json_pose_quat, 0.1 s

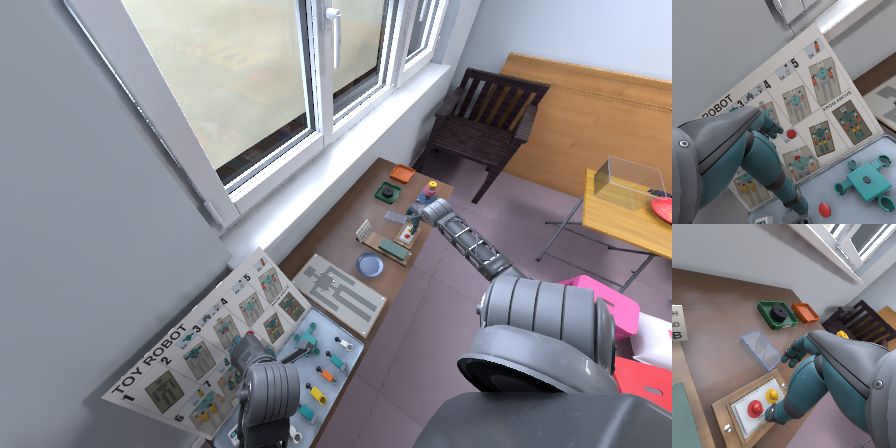R 263 -700 62, -1 1 -100, 53 -85 -1, 73, tips 15 4 125, 24 92 126, 6 92 125, -10 40 66. L 388 -17 179, 0 0 -100, -100 0 0, 96, tips 15 12 123, 21 -106 124, 4 -106 125, -13 -107 122. Base. Camera 202 -61 812, 34 -49 -80, -82 -57 0
{"right": {"position": [0.263, -0.700, 0.062], "rotation": [0.005, -0.961, -0.276, 0.003], "gripper": 0.073, "thumb": [0.015, 0.004, 0.125], "index": [0.024, 0.092, 0.126], "middle": [0.006, 0.092, 0.125], "ring": [-0.010, 0.040, 0.066]}, "left": {"position": [0.388, -0.017, 0.179], "rotation": [0.000, 0.707, -0.707, 0.000], "gripper": 0.096, "thumb": [0.015, 0.012, 0.123], "index": [0.021, -0.106, 0.124], "middle": [0.004, -0.106, 0.125], "ring": [-0.013, -0.107, 0.122]}, "base": [0.000, 0.000, 0.000]}

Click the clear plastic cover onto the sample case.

{"right": {"position": [0.289, -0.708, 0.063], "rotation": [0.005, -0.976, -0.216, 0.003], "gripper": 0.066, "thumb": [0.015, 0.008, 0.125], "index": [0.024, 0.088, 0.126], "middle": [0.006, 0.087, 0.125], "ring": [-0.010, 0.040, 0.065]}, "left": {"position": [0.389, -0.017, 0.179]}}
